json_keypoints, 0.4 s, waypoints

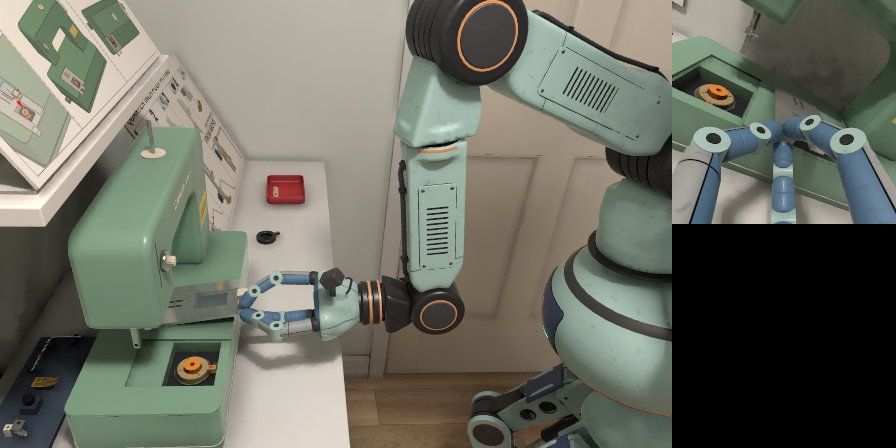R 480 282 94, 94 33 -9, 33 -95 -1, 4, tips 0 -10 144, 9 3 146, -11 5 146. Base. Camera 226 793 576, 22 -83 -52, -96 -29 5
{"arm": {"points": [367.1, 243.3, 104.4, 476.1, 293.8, 93.9, 484.0, 270.8, 93.6], "thumb": [0.0, -9.6, 144.2], "index": [8.8, 2.8, 145.6], "middle": [-10.5, 5.0, 146.4]}, "base": [0.0, 0.0, 0.000]}

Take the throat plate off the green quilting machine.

{"arm": {"points": [370.7, 243.3, 114.3, 477.4, 290.6, 84.8, 483.8, 271.7, 84.5], "thumb": [1.0, -3.1, 140.5], "index": [-10.9, -4.0, 132.5], "middle": [5.9, -1.0, 137.3]}, "base": [-0.4, 0.3, 0.000]}
